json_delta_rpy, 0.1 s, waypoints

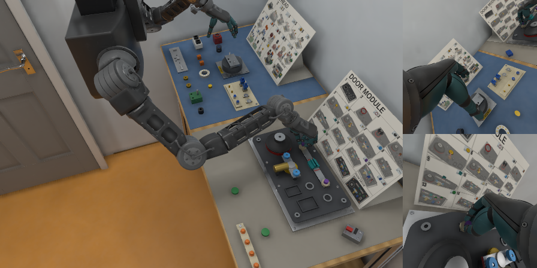R 660 -265 76, 2 -2 -100, 94 -34 3, 8, tips 15 34 124, 24 57 125, 6 57 125, -10 42 56. L 417 252 254, 0 -1 -100, -98 20 0, 96, tips 15 12 123, 21 -106 124, 4 -106 125, -13 -107 122. Base. Camera 264 -1008 1097, 0 64 -77, 99 -10 -8

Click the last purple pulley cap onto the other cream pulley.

{"right": {"position": {"x": -0.1, "y": -0.1, "z": -2.9}, "rotation": {"roll": -0.1, "pitch": -0.5, "yaw": 0.0}, "grip": 0.00, "thumb": {"thumb_x": 0.3, "thumb_y": 10.5, "thumb_z": -3.0}, "index": {"index_x": -1.1, "index_y": -4.7, "index_z": -1.7}, "middle": {"middle_x": -0.4, "middle_y": -4.5, "middle_z": -1.9}, "ring": {"ring_x": 0.0, "ring_y": -0.4, "ring_z": 0.0}}, "left": {"rotation": {"roll": 0.2, "pitch": 0.0, "yaw": 0.7}}, "base": {"forward": 0.4, "left": 0.0, "turn_left": 0.0}}
